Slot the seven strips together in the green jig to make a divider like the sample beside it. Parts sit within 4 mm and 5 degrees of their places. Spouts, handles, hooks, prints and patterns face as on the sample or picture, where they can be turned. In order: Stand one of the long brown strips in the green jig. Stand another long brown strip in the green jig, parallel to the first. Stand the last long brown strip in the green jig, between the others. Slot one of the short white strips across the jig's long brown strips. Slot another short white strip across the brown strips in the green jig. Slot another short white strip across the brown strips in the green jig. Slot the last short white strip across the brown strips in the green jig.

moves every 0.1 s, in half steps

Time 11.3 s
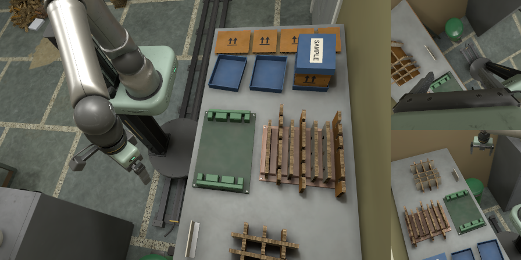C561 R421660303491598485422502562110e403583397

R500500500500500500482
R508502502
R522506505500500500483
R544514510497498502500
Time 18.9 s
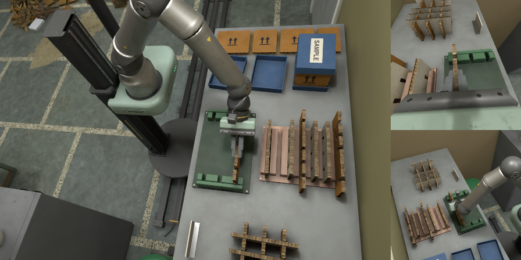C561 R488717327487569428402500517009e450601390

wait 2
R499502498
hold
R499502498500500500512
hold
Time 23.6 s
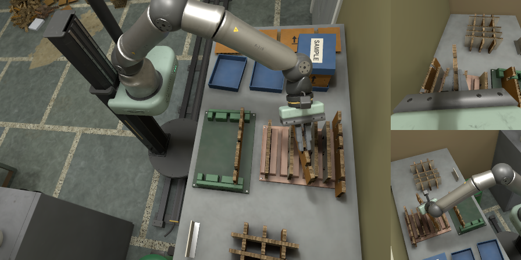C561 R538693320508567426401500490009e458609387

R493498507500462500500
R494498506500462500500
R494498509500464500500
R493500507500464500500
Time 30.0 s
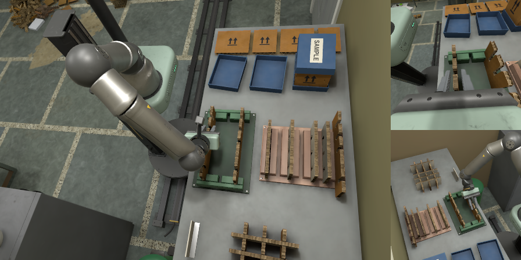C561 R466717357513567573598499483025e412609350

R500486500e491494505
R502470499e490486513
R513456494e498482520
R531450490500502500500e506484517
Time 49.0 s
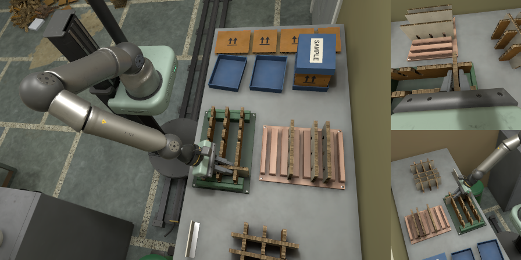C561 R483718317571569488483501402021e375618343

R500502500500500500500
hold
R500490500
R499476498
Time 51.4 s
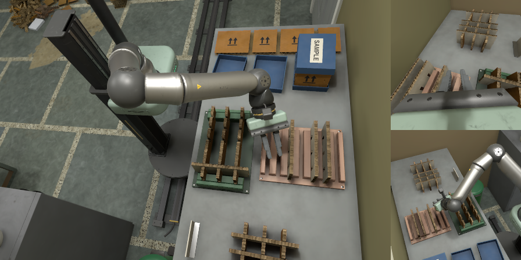C561 R519703320512566426401500484021e430625343

R543504509502536499500e583536520
R544508510503538501500e582542522
R542516512503534501500e577546523
R541528510503528501500e572550522
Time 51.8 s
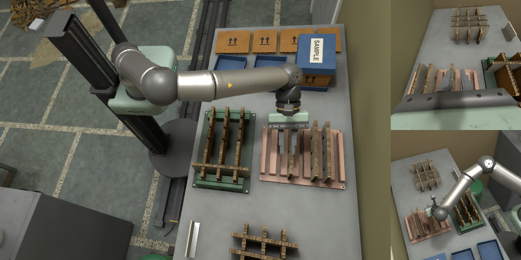C561 R529706323492567426401500511021e448634347

R532540506502518499500e556548515
R515550502500508500500e531538504
R503548501e515528498
R500536500e507520496
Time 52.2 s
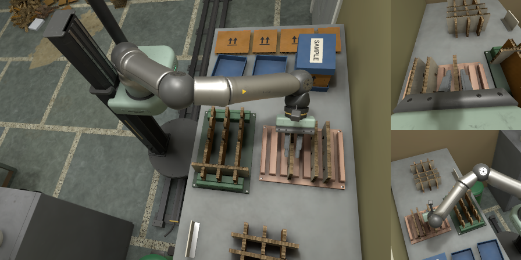C561 R532716323487568427402500518021e457643349

R500520500
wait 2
R500500500
hold
R500500500500500500486
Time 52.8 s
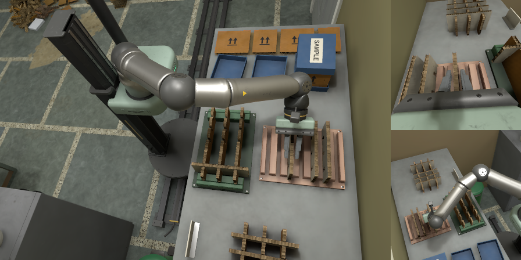C561 R532718323487567427401500517021e457644349

hold
hold
hold
R500492500
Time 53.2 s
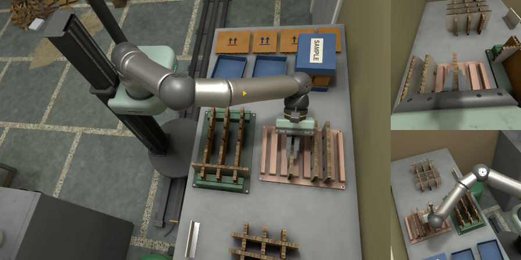C561 R532717323487567427401500517009e457644349

R500478500
R500460500500496500500
R498442501500490500500
R497444502500482500500e466460495
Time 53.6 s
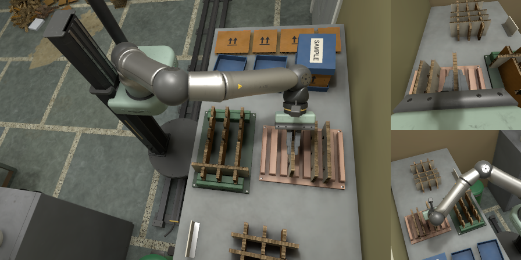C561 R531707323491567427401500512009e454638349

R498460501500472500500e457464487
R498472501500464500500e450466484
R495476503500462500500
R493478504500462500500
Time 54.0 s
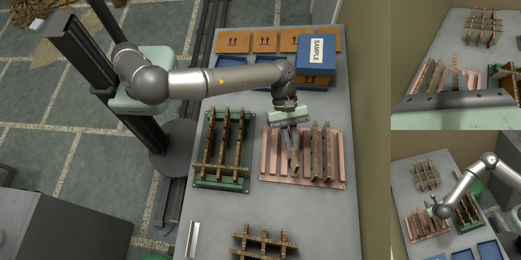C561 R531701324511567427401500485009e444630346

R493478507500462500500
R488480507500464500500e439472486
R484482508500464500500e434476484
R482484509500462500500e432476488
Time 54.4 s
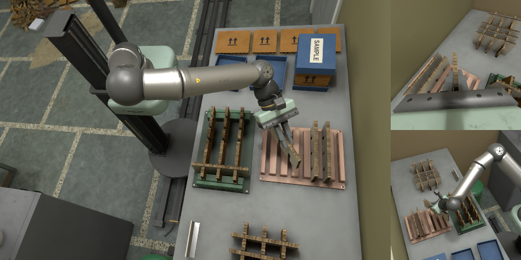C561 R528697326532567433410500457009e430623344

R480486513500462500500e431478491
R475486513502464499500e426480491
R472488512502464499500e425482492
R469490514500462500500e424484495
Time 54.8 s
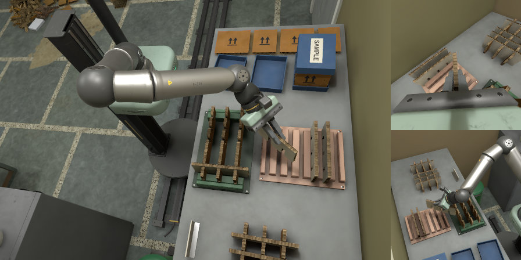C561 R522694329549567445426500433009e414619342

R466494517500462500500e422488496
R459494518500462500500e419492498
R456496520500462500500e418494504
R450498521500464500500e416494509
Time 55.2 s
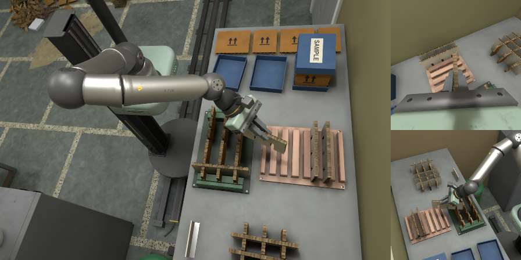C561 R513693333563567461448499414009e396616342

R444500523500464500500e415490515
R436500525501462502500e412484526
R428502528503462501500e416474542
R427502526502468499500
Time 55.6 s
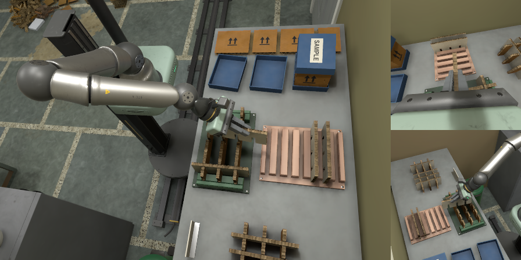C561 R497693339571567481474500403009e377613348

R433502525500478500500
R448504518500486500500
R467508511
R483508506
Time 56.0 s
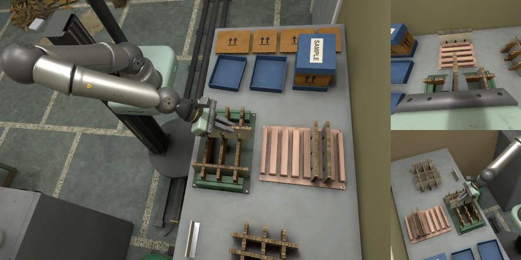C561 R488694342573567487483500402009e368607358

R494506501501500502500
hold
hold
hold
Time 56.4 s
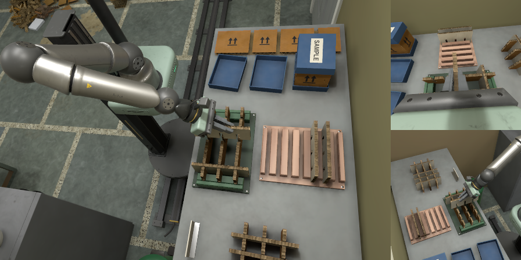C561 R487694342573567487483500402009e368606358

R500508500
R499516498
R499522498
R500526500
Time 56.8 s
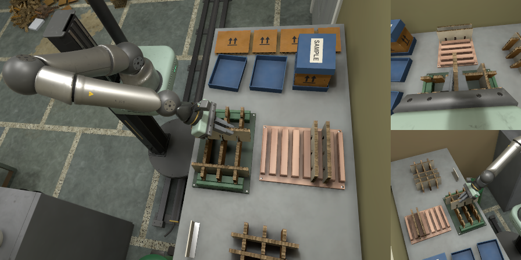C561 R487698342573567487483500402009e366611353

R500532500
R500540500
R500550500
R500554500
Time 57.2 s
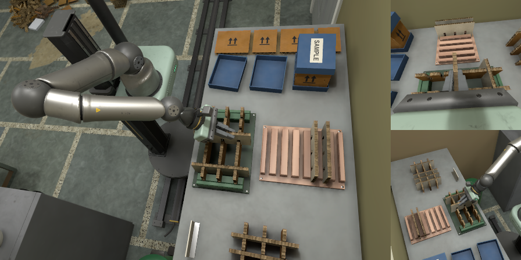C561 R487707342573567487483500402009e364624343

R500554500e493578455
R500552500e492576460
R499542498
R499530498
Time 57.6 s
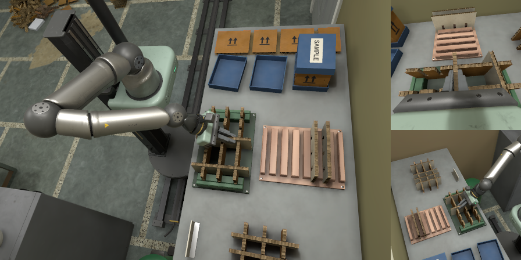C561 R487716342573567487483500401009e364638335

hold
R499508498
hold
hold
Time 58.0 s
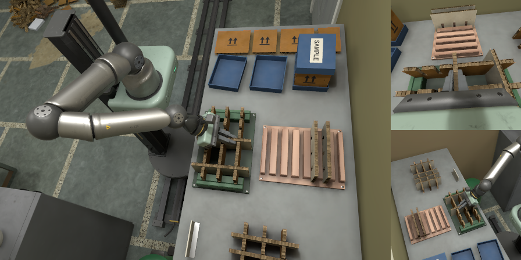C561 R487717342572568487483500402009e364640334

R497502499500500500512
hold
hold
R502498499
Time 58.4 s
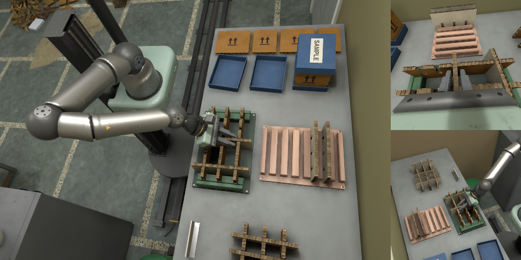C561 R487718342572568487483500402021e363640334

R502496499
R500484500
R502468499
R514454496500502500500
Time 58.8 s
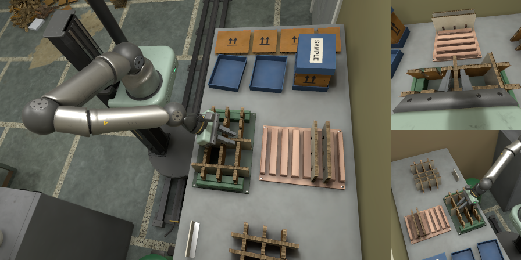C561 R488713342572568487482500402021e364635337

R531448490500506500500
R559456482500516500500
R583468475500528500500e584508469
R588482472501534502500e599520463
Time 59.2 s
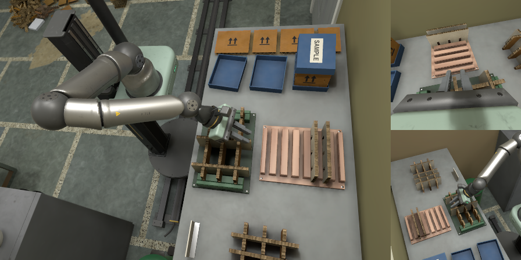C561 R502704338569568476468500405021e376629336

R582488473500538500500
R575494473500538500500
R569498474500538500500
R559498478500538500500e596508500
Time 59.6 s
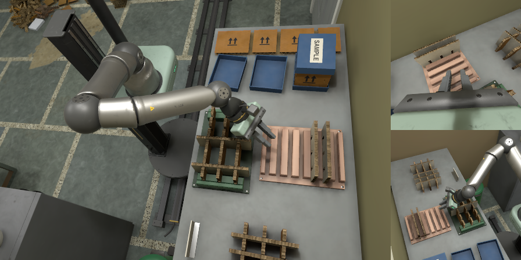C561 R518703332559569458442501419021e399631332

R554500481498538501500e594512503
R550500481498538501500e592510509
R548500482500538500500e588508514
R543500483500538500500e583512517
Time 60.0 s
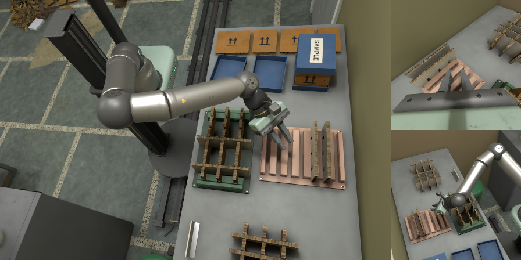C561 R529703328544569443421500439021e419633334

R540500485499538498500e580514519
R536500485497538499500e577514523
R534498486498538501500e575514527
R532500487500536500500e572520526
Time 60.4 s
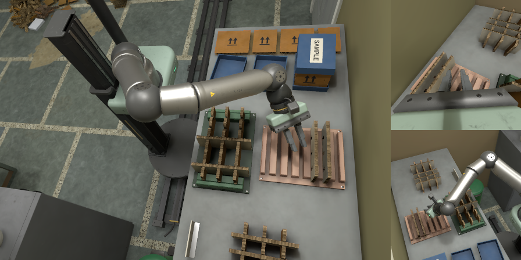C561 R537702325526568432406500465021e437637339

R530502488499536498500e569524528
R529504489497538499500e569526533
R527504490497538499500e569528535
R525506491497536499500e567532536
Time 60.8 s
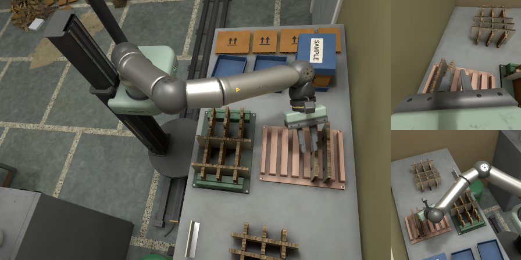C561 R544703322506567426400500493021e452643346

R524508493497536499500e566538539
R527518490497534499500
R528530492498528501500
R518542496498516501500
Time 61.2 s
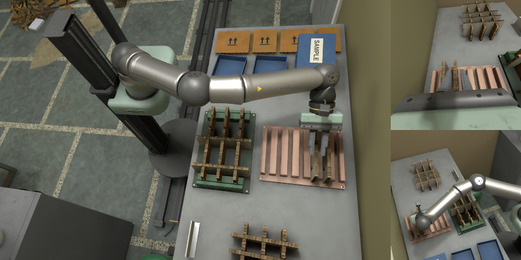C561 R549709321488567426401500516021e467652355

R508550498
R501542497
R500530500
R500514500
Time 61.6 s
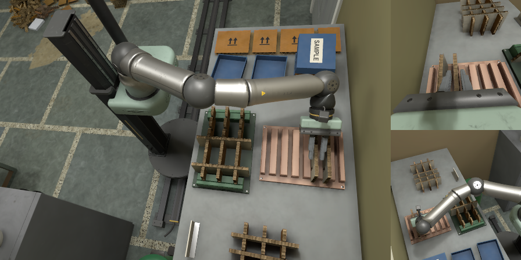C561 R550717320487566426401500517021e469657356

hold
R500500500
Re501506497
hold
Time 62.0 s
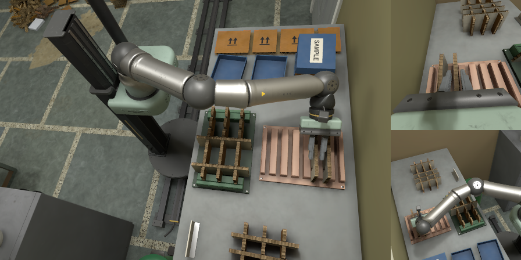C561 R550717320487566426401500517021e469658356

hold
R500500500500500500486
hold
hold
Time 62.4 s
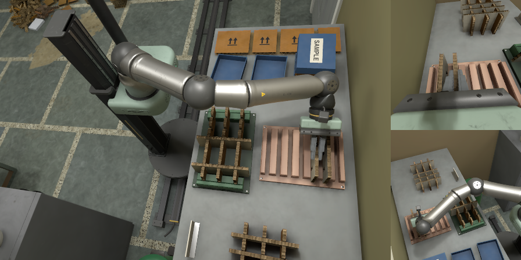C561 R550717320487566426401500517009e469658356

hold
R499498498
R499484498
R500468500
R497446502500494500500
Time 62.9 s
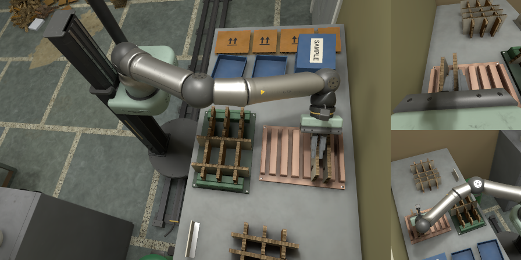C561 R550712320488566426401500516009e469656356

R491430505500486500500e469450484
R486438508500476500500e454450472
R486458508500466500500e443452465
R483470510500462500500e438454463
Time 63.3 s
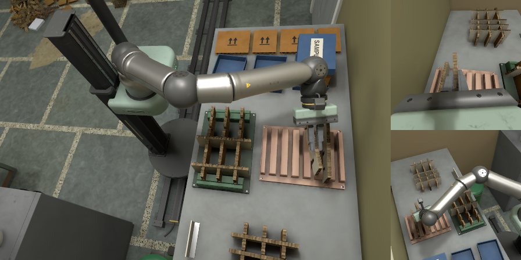C561 R547700322504566425400500495009e459645350

R480474513500462500500e434456465
R476480515500462500500e432458469
R473482517500462500500e430464470
R469484519500462500500e426470471
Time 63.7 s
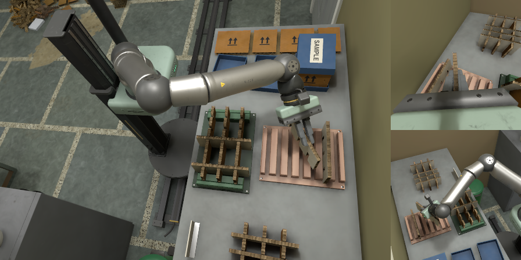C561 R541695326526566429406500466009e444636343

R469486519500464500500e425472473
R465488519503464501500e423474477
R461490521501462502500e419476479
R456492524500462500500e417482480
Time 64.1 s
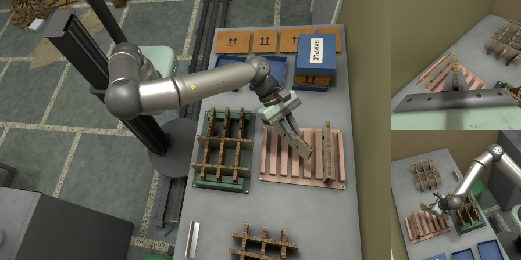C561 R533693330545566439420500440009e427630338

R455494526502464499500e415486484
R451496528500464500500e412490486
R448498530500462500500
R444500532501462502500
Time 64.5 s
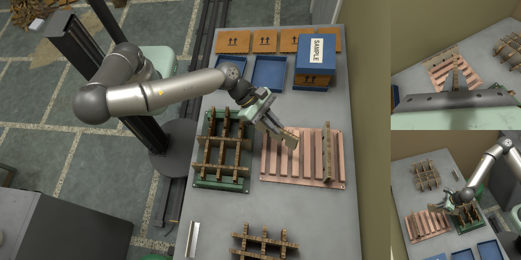C561 R521692337560566455440500420009e407627335

R440502532501462502500e404498496
R435502535500462500500e398504499
R427500538502464499500e395500508
R422500541503464501500e393496521
